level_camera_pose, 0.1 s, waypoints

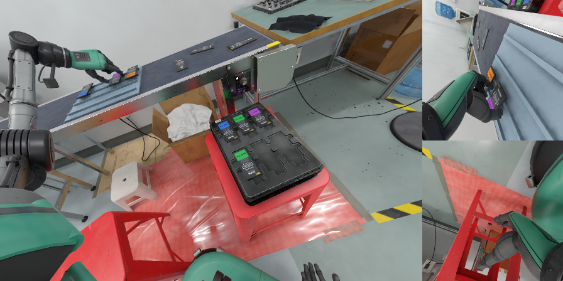R 194 651 -68, 4 -10 99, -11 99 10, 96, tips 15 -12 123, 21 106 124, 4 106 125, -13 107 122, -28 104 102. L -464 205 556, -15 84 52, -96 0 -26, 34, tips 15 -13 124, 15 -81 125, 6 -44 74, -10 -40 66, -21 -39 60. Base. Head 28 26. Camera 981, -19 78 60, 97 24 0
R549663233504490599489599510096t500500500i500500500m500500500r500500500l500500500 L384551389485584552404500474034t500500500i500500500m500500500r500500500l500500500 B500500500 E500500

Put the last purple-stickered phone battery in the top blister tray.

L384553389485584552404500474036i500499500l501500499
